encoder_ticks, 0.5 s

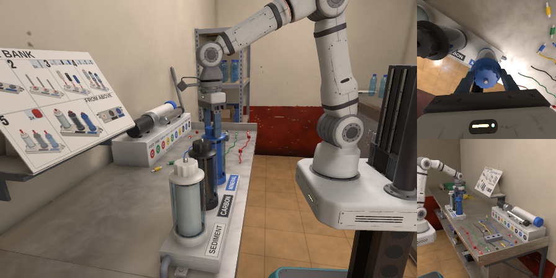R joints -14 9 109 0 63 166, 490 111 211, -1 0 -100, 47 -89 -1, 63. Torso joints 494. Base. Camera 431 832 413, 9 -95 -30, -100 -9 -3
1885,2152,3284,2052,2763,3941,63,494,0,0,2048

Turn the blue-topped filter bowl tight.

1886,2154,3283,2053,2766,3476,63,495,0,0,2048
